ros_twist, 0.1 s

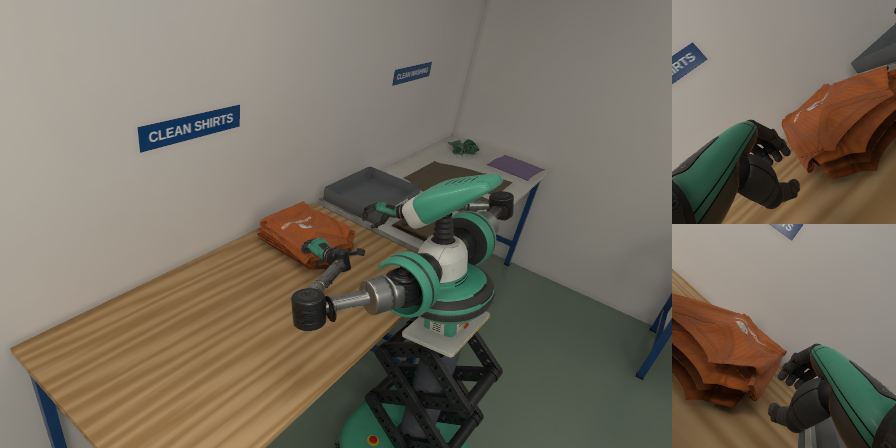R 522 -251 925, 51 18 -84, 79 29 55, 34, tips 15 22 125, 21 71 125, 4 71 125, -12 71 122, -27 73 109. L 509 108 916, 50 -15 -85, -82 24 -53, 34, tips 15 -22 125, 21 -71 126, 4 -71 125, -13 -71 122, -28 -74 109. Base. Camera -441 1274 1964, 51 -69 -51, -75 -65 11

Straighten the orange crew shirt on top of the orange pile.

right_twist: {linear: {x: -0.006, y: -0.003, z: -0.089}, angular: {x: 0.10, y: -0.34, z: -0.04}}
right_gripper: {position: 0.034}
right_thumb: {thumb_x: 0.000, thumb_y: 0.000, thumb_z: 0.000}
right_index: {index_x: 0.000, index_y: 0.000, index_z: 0.000}
right_middle: {middle_x: 0.000, middle_y: 0.000, middle_z: 0.000}
right_ring: {ring_x: 0.000, ring_y: 0.000, ring_z: 0.000}
right_little: {little_x: 0.000, little_y: 0.000, little_z: 0.000}
left_twist: {linear: {x: -0.009, y: 0.002, z: -0.088}, angular: {x: -0.08, y: -0.28, z: 0.04}}
left_gripper: {position: 0.034}
left_thumb: {thumb_x: 0.000, thumb_y: 0.000, thumb_z: 0.000}
left_index: {index_x: 0.000, index_y: 0.000, index_z: 0.000}
left_middle: {middle_x: 0.000, middle_y: 0.000, middle_z: 0.000}
left_ring: {ring_x: 0.000, ring_y: 0.000, ring_z: 0.000}
left_little: {little_x: 0.000, little_y: 0.000, little_z: 0.000}
cmd_vel: {linear: {x: 0.000, y: 0.000}, angular: {z: 0.00}}
